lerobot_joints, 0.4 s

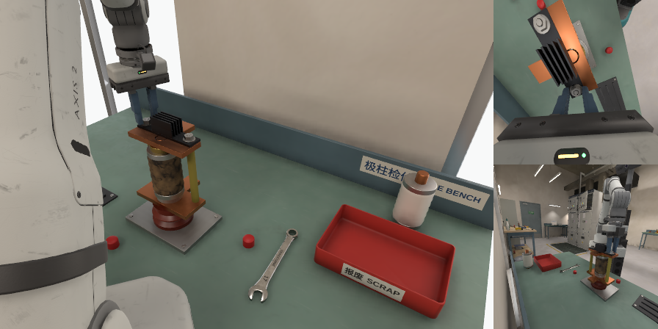R joints -81 33 89 0 58 152, 155 576 263, 0 0 -100, -95 -32 0, 24. Torso joints 526. Base. Camera 162 -135 594, 25 79 -56, 95 -30 0
{"j1.pos": -80.8, "j2.pos": 33.2, "j3.pos": 88.8, "j4.pos": -0.3, "j5.pos": 58.1, "j6.pos": 152.4, "grip.pos": 22, "t1.pos": 525.9, "forward.pos": 0.0, "left.pos": 0.0, "turn_left.pos": 0.0}

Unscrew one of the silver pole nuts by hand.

{"j1.pos": -80.7, "j2.pos": 33.2, "j3.pos": 88.8, "j4.pos": -0.2, "j5.pos": 58.1, "j6.pos": 152.1, "grip.pos": 0, "t1.pos": 525.9, "forward.pos": -0.1, "left.pos": 0.0, "turn_left.pos": 0.0}
